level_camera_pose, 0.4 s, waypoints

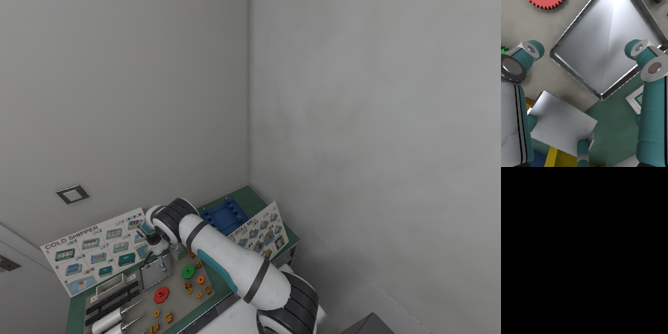R -468 932 441, -1 100 -1, -42 0 91, 146, tips 0 -82 146, 78 -26 147, 49 67 147, -49 62 147, -76 -21 148. Base. Camera 1033, 0 60 80, 100 0 0
R383733360499600499458500591146t500500500i500500500m500500500r500500500l500500500 B500500500

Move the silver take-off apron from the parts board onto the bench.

R383731363500600500449500586158r504533488l483469487
